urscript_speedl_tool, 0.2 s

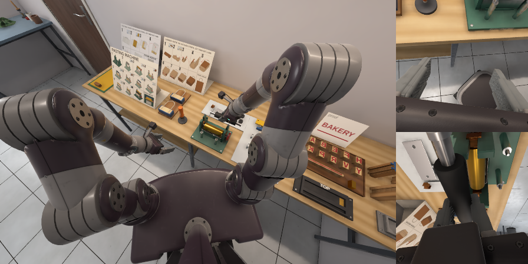R 132 561 422, -25 90 35, -48 20 -85, 29. L -166 614 297, 44 79 43, 71 -1 -70, 94. Base. Camera 744, 0 86 51, 100 0 0

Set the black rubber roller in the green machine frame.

speedl(in_tool([-0.120, 0.070, 0.138, 0.02, -0.01, 0.00]), a=5) # right
rq_move(255) # right
speedl(in_tool([0.000, 0.000, 0.000, 0.00, 0.00, 0.00]), a=5) # left
rq_move(0) # left
set_base([0.000, 0.000, 0.00])
